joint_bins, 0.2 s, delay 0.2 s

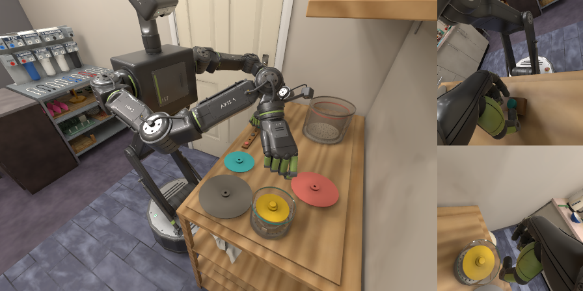R joints 83 8 -61 67 30 -109 78, 632 -100 254, 3 -1 -100, 76 -65 3, 20, tips 16 23 106, 17 72 107, 6 44 74, -10 40 66, -21 39 60. L joints 52 71 -69 93 112 -93 -118, 322 365 24, -2 -3 -100, 71 70 -3, 14, tips 17 -26 107, 17 -67 107, 7 -43 74, -10 -40 66, -22 -39 60. Torso joints 407. Base. Camera 751 -480 635, -51 59 -62, 77 63 -3

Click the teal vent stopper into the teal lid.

128 128 128 128 128 128 128 54 128 128 128 128 128 128 128 128 128 128 128 128 128 128 128 127 127 128 126 127 129 126 37 128 128 128 128 128 128 128 128 128 128 128 128 128 128 128 128 128 128 128
